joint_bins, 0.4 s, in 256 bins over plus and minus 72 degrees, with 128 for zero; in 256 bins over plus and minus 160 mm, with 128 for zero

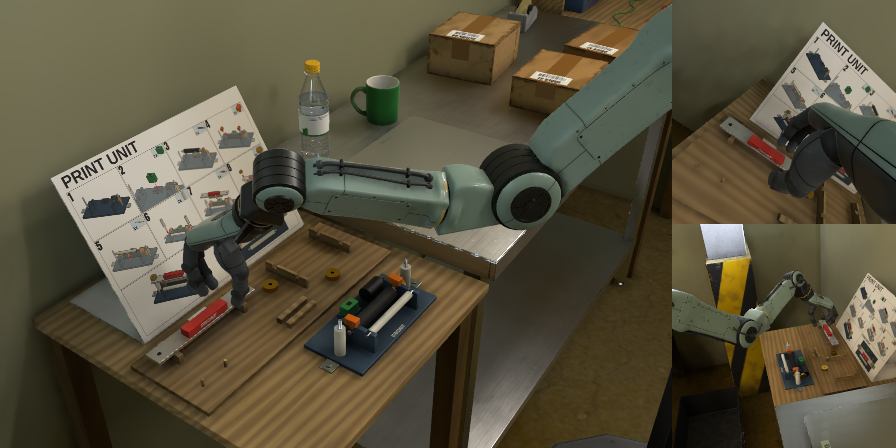R joints 4 40 65 -26 -78 44, 800 -119 60, -1 0 -100, 66 -75 -1, 43, tips 20 25 148, 31 87 150, 8 88 149, -13 49 79. Torso joints 718. Base. Camera 815 840 813, -17 -81 -56, -98 22 -2

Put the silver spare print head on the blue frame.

130 140 101 127 142 133 96 128 128 128 128 128 128 128 128 128 128 128 128 128 128 128 128
